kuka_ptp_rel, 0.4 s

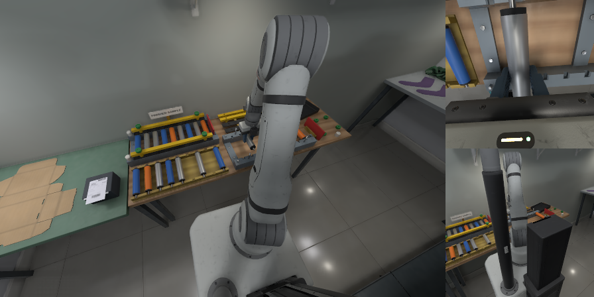R joints 20 25 120 0 34 -24, 477 -152 122, -1 0 -100, 6 -100 0, 31. Torso joints 522. Base. Camera -4 129 740, 59 -17 -79, -28 -96 0

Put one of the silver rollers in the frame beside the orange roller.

PTP_REL {A1 9.61, A2 4.66, A3 -9.00, A4 -0.01, A5 4.29, A6 -9.61}
GRIP(21.1)
